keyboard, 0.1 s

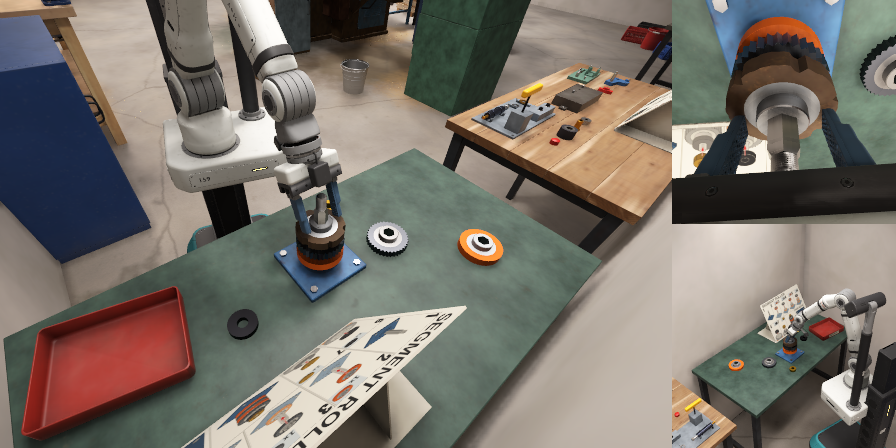R -7 428 434, 26 92 -30, 76 0 65, 66. Camera 569, 4 71 70, 100 -5 0

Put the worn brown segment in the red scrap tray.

-
